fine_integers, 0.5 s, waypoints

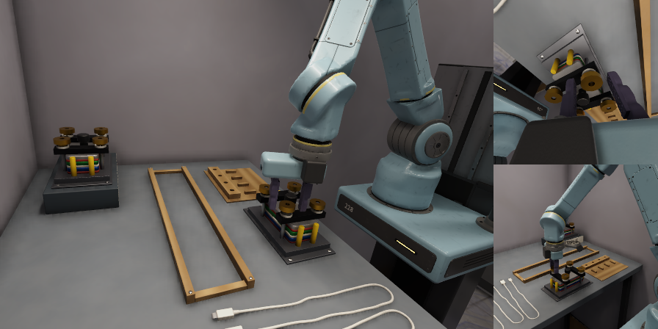R 474 97 89, 0 0 -100, 94 -33 0, 43. Camera 769 461 318, -42 -84 -34, -91 41 11
47395,9651,8860,25621,18137,-70,4311

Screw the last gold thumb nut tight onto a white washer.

47820,7669,8784,12561,28828,-26,4310
